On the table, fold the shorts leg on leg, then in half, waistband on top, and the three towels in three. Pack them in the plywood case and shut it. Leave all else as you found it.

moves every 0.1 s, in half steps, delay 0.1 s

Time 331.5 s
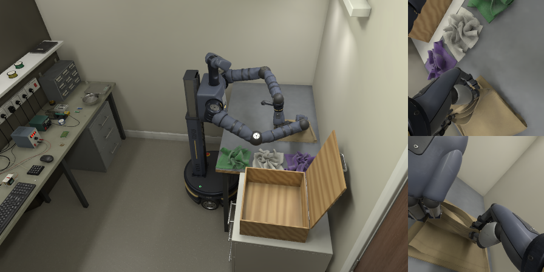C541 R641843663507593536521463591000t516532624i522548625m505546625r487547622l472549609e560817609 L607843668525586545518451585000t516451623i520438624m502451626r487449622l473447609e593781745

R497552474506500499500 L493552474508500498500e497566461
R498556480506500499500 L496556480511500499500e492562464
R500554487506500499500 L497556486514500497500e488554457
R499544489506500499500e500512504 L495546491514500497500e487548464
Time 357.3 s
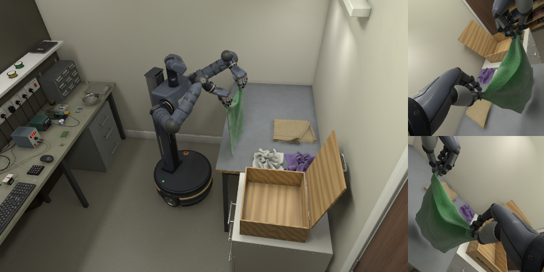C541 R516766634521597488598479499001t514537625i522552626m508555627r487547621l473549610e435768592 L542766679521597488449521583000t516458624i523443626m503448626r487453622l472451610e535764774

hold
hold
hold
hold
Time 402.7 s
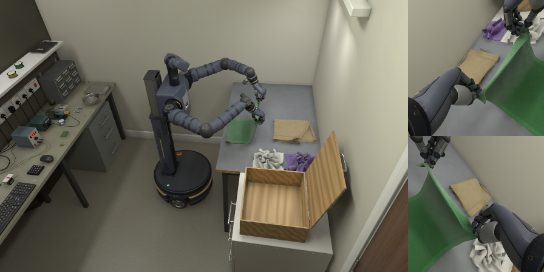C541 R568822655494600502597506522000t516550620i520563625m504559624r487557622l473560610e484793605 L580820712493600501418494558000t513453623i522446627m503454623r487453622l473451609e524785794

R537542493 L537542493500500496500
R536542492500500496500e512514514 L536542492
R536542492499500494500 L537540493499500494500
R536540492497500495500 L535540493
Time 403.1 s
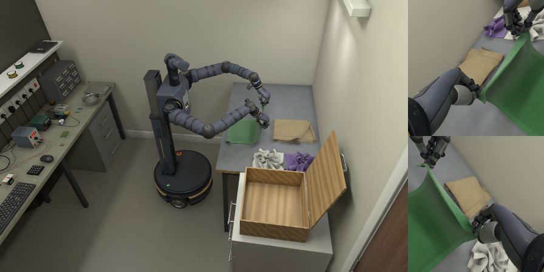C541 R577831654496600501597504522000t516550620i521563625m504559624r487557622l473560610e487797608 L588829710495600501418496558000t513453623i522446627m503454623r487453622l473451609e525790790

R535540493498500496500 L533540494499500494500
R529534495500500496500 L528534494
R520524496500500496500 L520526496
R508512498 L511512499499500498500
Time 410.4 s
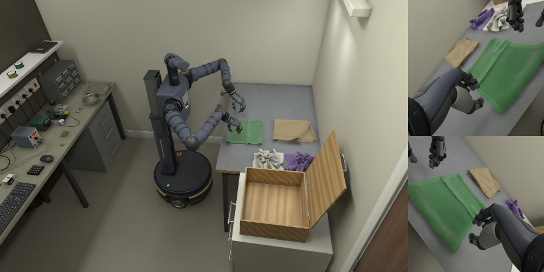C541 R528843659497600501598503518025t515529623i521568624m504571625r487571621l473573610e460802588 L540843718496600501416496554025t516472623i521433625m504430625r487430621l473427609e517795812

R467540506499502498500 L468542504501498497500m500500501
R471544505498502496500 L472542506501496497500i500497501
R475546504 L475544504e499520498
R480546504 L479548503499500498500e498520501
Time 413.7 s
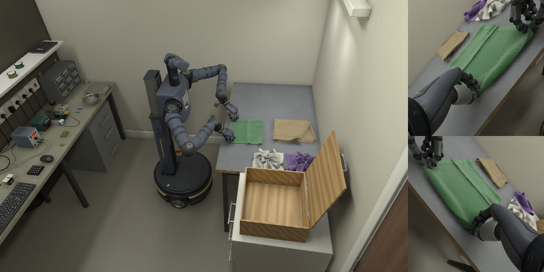C541 R518866661501600500599499516007t516543626i521564627m504567625r487547622l473549609e454812586 L530865719501600499415501552000t516448622i522434626m504438624r488442622l472441610e516808813

Rt502529486i499479493m501490497r500508500l500509500
Rt504538478i499472489m501487495
Rt504536479
Rm500488496
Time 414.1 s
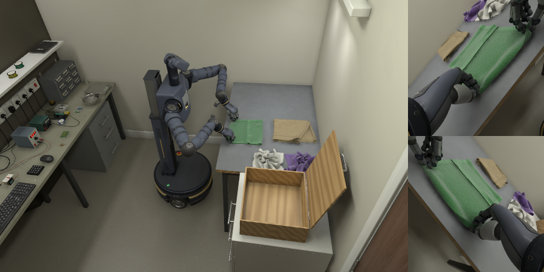C541 R518866661501600501599499516002t516548624i520563626m504566625r487555622l473557609e454812586 L530865719501600499415501552000t516448622i520433626m503438624r488443622l472441610e516808813

hold
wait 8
R500498496 L501500502
R502490495 L503492501
R507480496 L509482500
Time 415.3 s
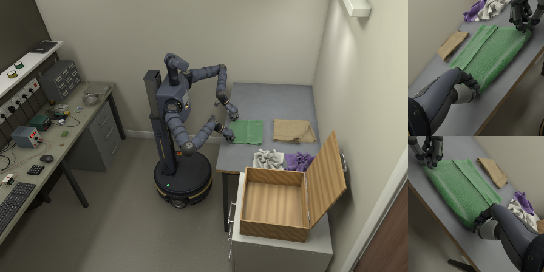C541 R518865661500600500599500516001t515548624i518563626m503565625r487555622l473558609e454812586 L530865719500600500415500552000t516448622i520433626m503438624r488443622l472441610e516807813

R511472496 L513472500
R519470497 L517470498
R523472497 L522472495
R528476494 L527476495
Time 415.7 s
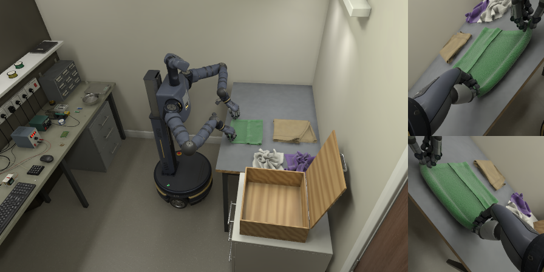C541 R522859660500600500599500516001t515548624i518563626m503565625r487555622l473558609e456809586 L534859718500600500415500552000t515448622i520433626m503438624r488443622l472441610e517804813

R530480493 L528478494
R527484495 L527484495
R521488497 L520490496e503490494
R512496498 Le502490499
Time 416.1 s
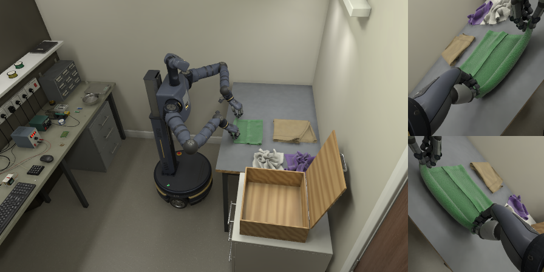C541 R527855659500600500599500516001t515548624i518563626m503565625r487555622l473558609e458808587 L539855717500600500415500552000t515448622i520433626m503438624r488443622l472441610e517802812

R504500498 L502498499
hold
hold
R504494500 L506494499501500502500
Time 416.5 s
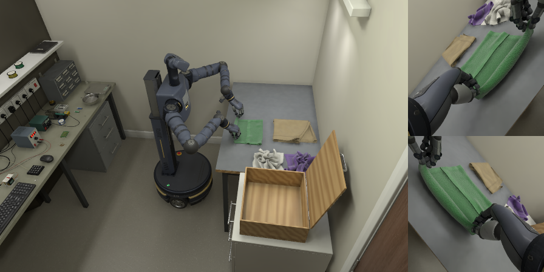C541 R528855659500600500599500516001t515548624i518563626m503565625r487555622l473558609e458807587 L540855717500600500415500552000t515448622i520433626m503438624r488443622l472441610e517801812

R512486498501500502500 L512486498
R521478497501500506500 L521478497500500504500
R528472496501500506500 L526474497501500506500
R530470497501500506500 L530472497502500508500
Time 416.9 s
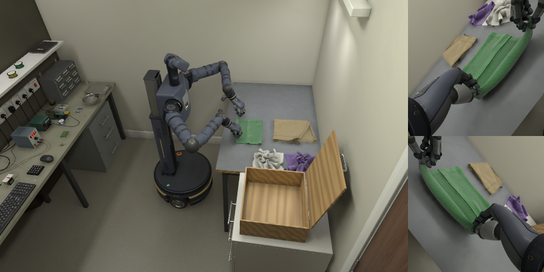C541 R532851658497600501599503516001t515548624i518563626m503565625r487555622l473558609e461806589 L544851717496600501415497552000t515448622i520433626m503438624r488443622l472441610e518798811

R530472497502500508500 L532472496502500508500
R532474496502500508500 L532474496502500508500
R534476495501500511500e529480516 L534476495501500511500
R537476493502500512500 L536476494502500512500
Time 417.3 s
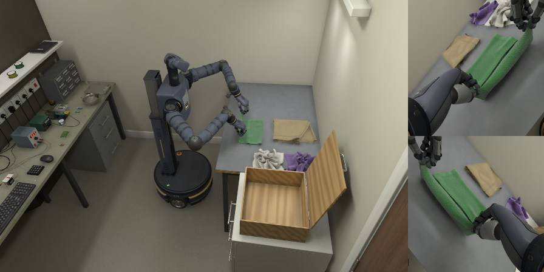C541 R538846658491600502598508516001t515548624i518563626m503565625r487555622l473558609e465804591 L550846716491600502415491552000t515448622i520434626m503438624r488443622l472441610e519796809

R540478494503500514500 L538478495503498514500
R538486495503500514500 L537484493503500514500
R536494494503500514500 L537494493503500514500
R534508495503500514500 L534508495503500514500
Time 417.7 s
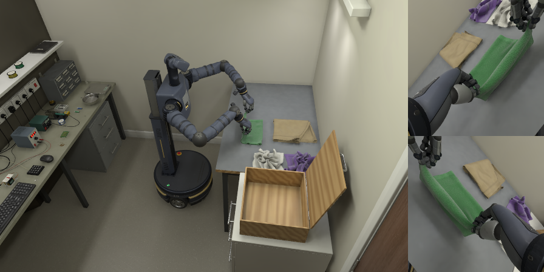C541 R547842656479598505597520516001t515548624i518563626m503564625r487555622l473558609e474800596 L558842715478598504417479551000t515448622i520434626m503438624r488443622l472441610e522794802

R534520495501500515500 L532520496504500516500
R531530494502500517500 L532530496504500516500e511508466
R531534494504502516500 L534534495501500515500e510510465
R531534494503502514500 L531534494503500514500
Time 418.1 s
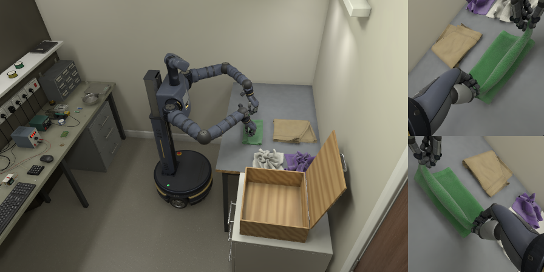C541 R553846656469595507594530517001t515547624i518563626m503564625r487555622l473558609e479801601 L564846714468595507420469551000t515448622i520434626m503438624r488443622l472441610e524795797

R531532494502500512500 L529532495503500514500
R531528494502500512500 L531528494502500512500
R529530495502500512500 L531530494502500512500
R531528494502500512500 L531530494504500511500
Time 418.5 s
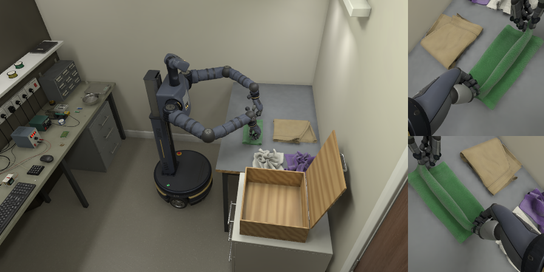C541 R560854654458590509590540517001t515547624i518562626m503564625r487555622l473558609e487805609 L572854713457590509424459550000t515448622i520434626m503439624r488443622l472441610e526800786

R531528494501500511500 L529528495503500510500
R525522496502500508500 L525522496502500508500
R516516496501500506500 L517516498501500506500
hold
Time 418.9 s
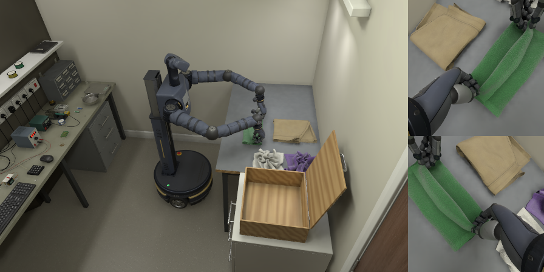C541 R565859654452587510587546518001t515547624i518562626m503564625r487555622l473558609e491806616 L576859712451587510427453550000t515448622i520434626m503439624r488443622l472441610e527802779

R501502502 L502500499
hold
hold
L500500500
Rt505532482i502477491m501491496r500502500l499501500 Lt504474484i500522492m501507497r500499500l500499500
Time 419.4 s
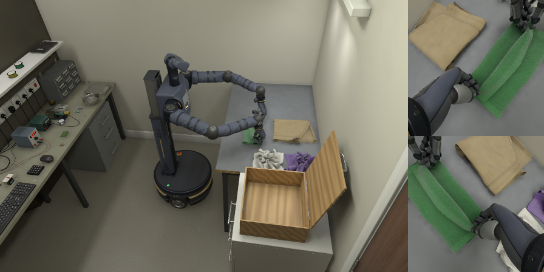C541 R565859654451587510587546518001t515547624i518562626m503564625r487555622l473558609e492807617 L577859712451587510427453550000t515448622i520434626m503439624r488443622l472441610e527803777

Rt502511494i502489496m501497499r500507500l499507500 Lt502495495i501512496m501501499r499494500l500494500
Rt500486500i501503499m500504500r501509500l500511500 Lt500519502i501500499m501494501r500491500l500492500
Rt498478500i499508499m500506500r501509500l500510500 Lt499525502i500496500m501492501r500491500l500492500
Rt499476500i500509500m500506501r500509500l500508500 Lt499528502i500493501m500492501r500492500l500492500
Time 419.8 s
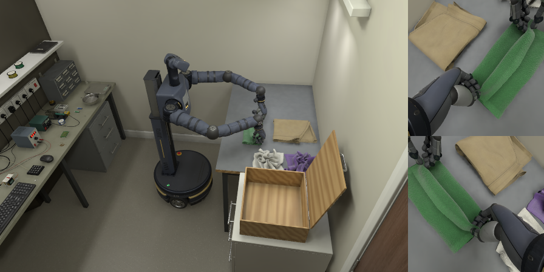C541 R565859654451587510587546518015t516536624i521565625m504567625r488564622l472568609e492807617 L577859712451587510427453550014t516463624i521434625m504434625r488434622l472433610e527803777

Rt499486500 Lt499515500m500496500
Rt500496500i500501500m500501500 Lt500505500i500499500m500499500
hold
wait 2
R498498501499500494500t500492500i500508500m500508500r500508500l500509500 L497498499499498494500t500508500i500492500m500492500r500492500l500492500
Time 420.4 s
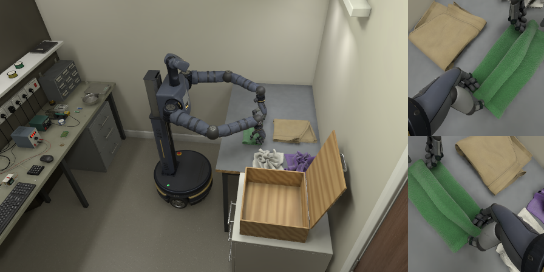C541 R565859654451587510587546518032t515523624i521570625m504570625r487570622l472572609e492807617 L577859712451587510427453549032t515477624i521430625m504430625r487429622l472428610e527803777

R497496504497502486500e484490475 L496496497497498486500
R495494507495502478500t500494500l500506500 L492494498497498477500t500506500
R492494511492502473500r500502500 L488494495495498471500
R490496510492504468500 L485494494494496469500
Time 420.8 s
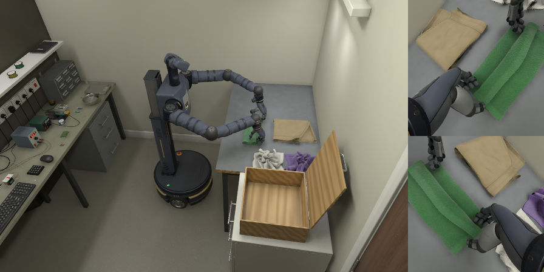C541 R565858654460591508591538516046t515516624i521577625m504578625r487578622l472580609e489805613 L577859711460591508422461549046t515484624i521423626m504422625r487422622l473420610e527802782

R490496510494504467500 L487496493494496467500e491488546
R489496508494502467500 L487498493494498467500
R487498509492500468500 L485496494494500469500
R486500508493500470500 L485498497494500469500
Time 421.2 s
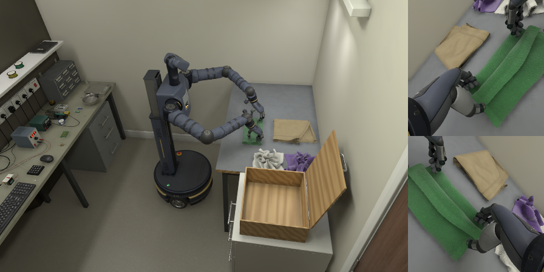C541 R564858656484599504598516512047t515516624i521578625m504578625r487578622l472581609e482805604 L575858710483599504414484549047t515484624i521422626m504422625r487421622l473420610e525800792

R486498508494500469500 L485498497494500467500
R484498509494500467500 L481500499492500468500
R482500510494500467500 L480500497492500468500
R483500511494500469500 L479502500494500469500e493512520
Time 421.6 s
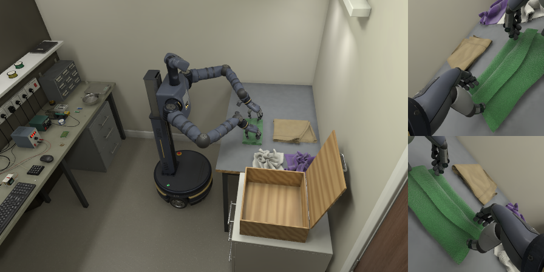C541 R562858658508600498599493512047t515516624i521578625m504578625r487578622l472581609e476808599 L572857709507600499413507549047t515484624i521422626m504422625r487421622l473420610e523802799

R482502510494500469500 L479502500494500469500
R486502508495500473500 L484500500495500473500
R489498506497500481500e488510495 L488500500497500481500
R496500505497500490500 L496500500
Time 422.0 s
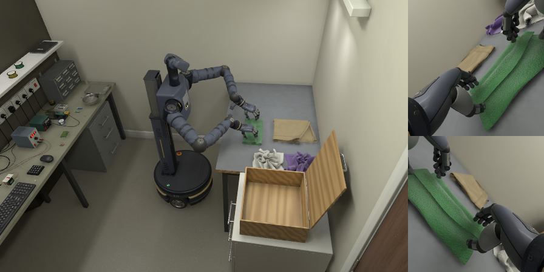C541 R559858660530595494595471513047t515516624i521578625m504578625r487578622l472581609e471814596 L569857708529595494417528548047t515484624i521422626m504422625r487421622l473420610e521806803

L498502501499500498500
R500502500
L500500500
hold
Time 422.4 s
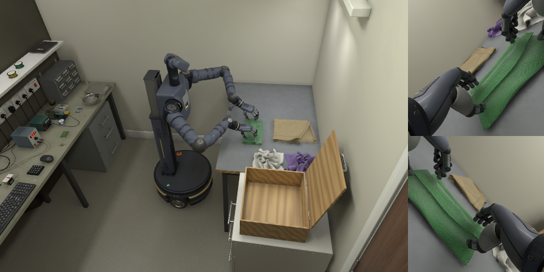C541 R559858660534594493594467513047t515516624i521578625m504578625r487578622l472581609e470814596 L568858708533594493418532548047t515484624i521422626m504422625r487421622l473420610e521807803

hold
R504506500500500496500t500495500i500505500m500504500r500505500l500505500 L505504497499500494500t500505500i500495500m500495500r500495500l500495500
R511510499499500489500 L510510497498500488500
R515512499497500486500 L515512494497500486500
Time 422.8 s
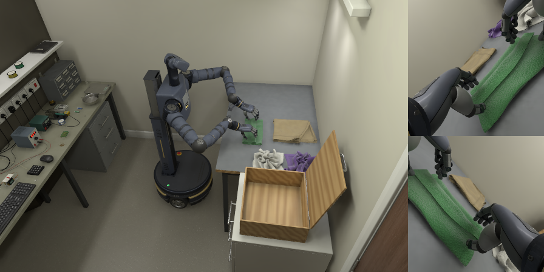C541 R560859660537593493592464513054t515512624i521582626m504581625r487582622l472585609e470816596 L569858708537593493420536548054t515488624i521418626m504418625r487418622l472415610e521808803

R521508497496500484500t500499500i500501500 L521510493497500486500t500501500m500499500r500499500
R528504496498500488500 L526504493498500488500
R529502495498500492500 L528502494498500492500
R530500493499500494500 L531500494499500494500
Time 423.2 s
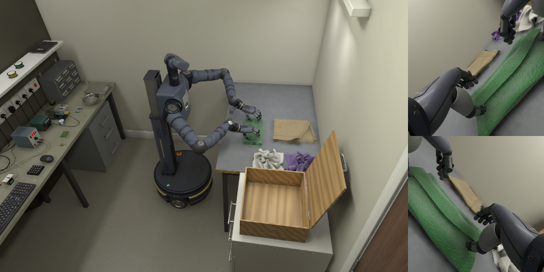C541 R566860659545589491589456514057t515511624i521583625m504582625r487583622l472586609e471819597 L575860706545589491423543547057t515489624i521417626m504417625r487417622l473415610e521812801

R532498492500500496500 L531498494499500494500
R532498492500500496500 L531498494499500494500e505496488
R531498494499500494500 L531498494
R530498493 L531496494499500498500
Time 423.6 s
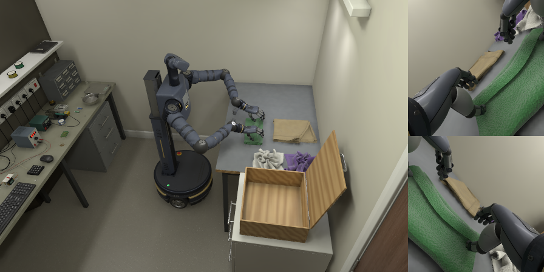C541 R572859658549587491587453514057t515511624i521583625m504582625r487583622l472586609e473820599 L582859705548587491425546547057t515489624i521417626m504417625r487417622l473415610e522811799

R531498494e515492510 L531496494499500498500
R531494494 L530496493
R530494493 L530496493
R530496493 L530496493
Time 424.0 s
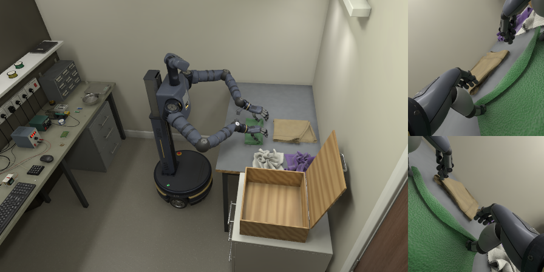C541 R579858656549587490587453514056t515511624i521583625m504582625r487583622l472586609e476818602 L589858704549587490425547546057t515489624i521417626m504417625r487417622l473415610e523811796

R531494494 L531494494
R530494493t500501500 L529494495
R528494494 L528494494
R528494494 L530494493
